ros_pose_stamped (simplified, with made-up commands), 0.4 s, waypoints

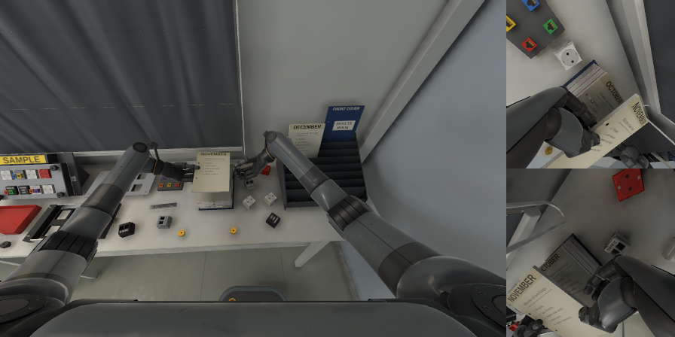R 598 69 153, -21 98 -6, 0 -6 -100, 19, tips 17 29 123, 25 65 124, 6 65 124, -14 64 121. L 595 242 153, 8 -99 6, -10 5 99, 0, tips 17 -38 123, 24 -55 124, 6 -54 124, -13 -54 121. Base. Head 0 50. Camera 127 0 722, 64 0 -77, 0 -100 0
right_pose: {position: {x: 0.5979, y: 0.0689, z: 0.1525}, orientation: {x: -0.725, y: -0.074, z: 0.076, w: 0.681}}
right_gripper: {position: 0.0193}
right_thumb: {thumb_x: 0.0168, thumb_y: 0.0291, thumb_z: 0.1234}
right_index: {index_x: 0.0251, index_y: 0.0649, index_z: 0.1242}
right_middle: {middle_x: 0.0056, middle_y: 0.0650, middle_z: 0.1243}
right_ring: {ring_x: -0.0141, ring_y: 0.0645, ring_z: 0.1212}
left_pose: {position: {x: 0.5945, y: 0.2422, z: 0.1531}, orientation: {x: 0.687, y: -0.005, z: 0.067, w: 0.724}}
left_gripper: {position: 0.0000}
left_thumb: {thumb_x: 0.0165, thumb_y: -0.0382, thumb_z: 0.1232}
left_index: {index_x: 0.0242, index_y: -0.0546, index_z: 0.1242}
left_middle: {middle_x: 0.0056, middle_y: -0.0542, middle_z: 0.1240}
left_ring: {ring_x: -0.0132, ring_y: -0.0538, ring_z: 0.1206}
base: {forward: 0.0000, left: 0.0000, turn_left: 0.000}
head: {pan: -0.002, tilt: 0.880}

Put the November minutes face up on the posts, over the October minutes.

right_pose: {position: {x: 0.5963, y: 0.0887, z: 0.1436}, orientation: {x: -0.702, y: -0.101, z: 0.065, w: 0.702}}
right_thumb: {thumb_x: 0.0169, thumb_y: 0.0290, thumb_z: 0.1234}
right_index: {index_x: 0.0250, index_y: 0.0649, index_z: 0.1242}
right_middle: {middle_x: 0.0056, middle_y: 0.0651, middle_z: 0.1243}
right_ring: {ring_x: -0.0140, ring_y: 0.0645, ring_z: 0.1211}
left_pose: {position: {x: 0.5935, y: 0.2421, z: 0.1531}, orientation: {x: 0.686, y: -0.005, z: 0.067, w: 0.724}}
left_thumb: {thumb_x: 0.0215, thumb_y: -0.0695, thumb_z: 0.1076}
left_index: {index_x: 0.0231, index_y: -0.0383, index_z: 0.1163}
left_middle: {middle_x: 0.0056, middle_y: -0.0448, middle_z: 0.1194}
left_ring: {ring_x: -0.0131, ring_y: -0.0521, ring_z: 0.1200}
